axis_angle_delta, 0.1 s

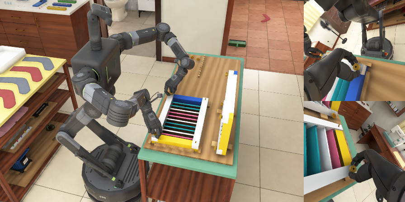R 388 -187 77, 1 1 -100, 73 -68 0, 25, tips 15 26 125, 24 64 124, 6 67 124, -10 43 56, -22 42 51. L 387 192 79, 1 0 -100, 72 69 0, 24, tips 16 -27 124, 24 -66 125, 7 -66 125, -10 -43 56, -22 -42 51. Base. Camera 698 -1220 1171, -23 74 -63, 96 28 -3

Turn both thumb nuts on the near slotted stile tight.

right position: -0.2 -0.1 0.0; rotation: -0.02 0.00 1.00 31.0; gripper: 2.6; thumb: -0.1 0.0 -0.1; index: 0.0 0.1 0.0; middle: 0.0 -0.1 0.0; ring: 0.0 0.0 0.0; little: 0.0 0.0 0.0
left position: -0.1 0.1 0.1; rotation: 0.00 0.00 1.00 30.5; gripper: 2.7; thumb: 0.0 0.1 0.0; index: 0.0 -0.1 0.0; middle: 0.0 -0.1 0.0; ring: 0.0 0.0 0.0; little: 0.0 0.0 0.0
base: 0.0 0.0 0.0
